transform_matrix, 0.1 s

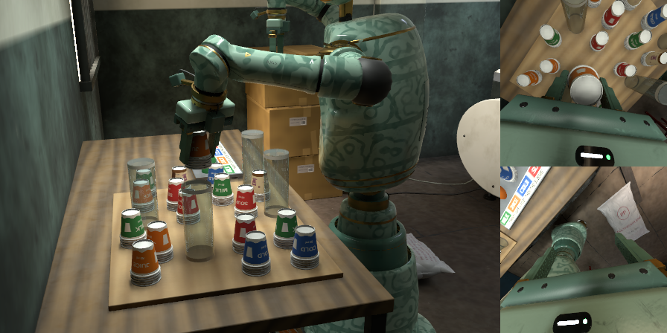R 350 -263 327, 0 0 -100, 0 -100 0, 110. L 336 585 213, 28 -19 -94, -58 -82 -1, 55. Base. Camera -35 1534 519, 25 -92 -31, -97 -26 -2
right matrix: 1.000 0.000 -0.002 0.350 0.000 -1.000 0.000 -0.263 -0.002 0.000 -1.000 0.327; gripper: 0.110
left matrix: 0.769 -0.576 0.277 0.336 -0.545 -0.817 -0.186 0.585 0.334 -0.009 -0.943 0.213; gripper: 0.055
base: 0.000 0.000 0.000

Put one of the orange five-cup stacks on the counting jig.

right matrix: 1.000 0.001 -0.001 0.350 0.001 -1.000 0.000 -0.263 -0.001 0.000 -1.000 0.327
left matrix: 0.738 -0.618 0.272 0.355 -0.582 -0.786 -0.207 0.531 0.341 -0.006 -0.940 0.206; gripper: 0.053
